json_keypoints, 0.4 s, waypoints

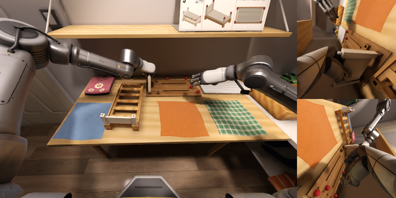R 601 -294 931, 66 1 -75, -1 100 0, 49, tips 13 18 134, 25 84 135, 7 84 135, -11 84 131. L 750 -10 894, 62 -2 -78, 3 100 0, 2, tips 16 -37 134, 25 -55 136, 5 -55 135, -11 -54 131. Base. Head 0 45. Camera 137 -2 1276, 70 0 -71, 0 -100 0
{"right": {"points": [521.6, -295.3, 1020.3, 601.8, -328.8, 930.7, 600.9, -259.7, 930.7], "thumb": [13.3, 18.4, 134.1], "index": [25.0, 83.5, 135.4], "middle": [6.8, 83.9, 135.4], "ring": [-11.1, 83.9, 131.0]}, "left": {"points": [675.2, -7.3, 987.3, 750.4, 1.3, 893.6, 749.7, -20.6, 893.6], "thumb": [16.2, -36.6, 134.2], "index": [25.4, -54.7, 135.9], "middle": [5.3, -54.5, 134.7], "ring": [-11.0, -53.9, 131.3]}, "base": [0.0, 0.0, 0.000], "head": [0.001, 0.786]}

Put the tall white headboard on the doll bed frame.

{"right": {"points": [521.5, -295.3, 1021.2, 602.1, -327.8, 931.7, 600.6, -259.7, 931.6], "thumb": [13.4, 18.2, 134.1], "index": [24.9, 82.2, 135.4], "middle": [6.8, 83.0, 135.3], "ring": [-11.0, 84.0, 131.0]}, "left": {"points": [675.4, -7.1, 995.6, 750.7, 0.6, 901.9, 750.0, -19.4, 901.9], "thumb": [19.2, -71.6, 118.2], "index": [19.1, -32.2, 124.9], "middle": [5.4, -44.9, 129.5], "ring": [-11.6, -50.0, 129.5]}, "head": [0.008, 0.785]}
